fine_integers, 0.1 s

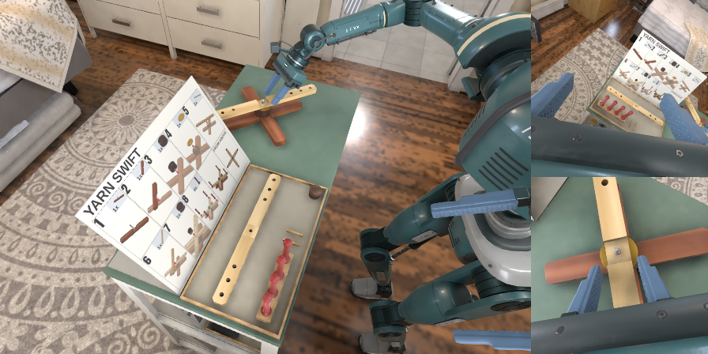R 528 -408 78, 52 28 -81, 47 -88 0, 45. L 335 298 463, 86 -9 -50, 1 -98 20, 110. Base. Camera 523 434 777, 1 -60 -80, -100 -5 2
52844,-40786,7821,-27664,-6817,-9012,4513,33546,29800,46268,25729,1702,14725,11000,0,0,0

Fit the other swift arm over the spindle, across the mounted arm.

52987,-39304,9608,-27499,-7180,-8957,4513,33544,29808,46265,25728,1702,14725,11000,0,1,0
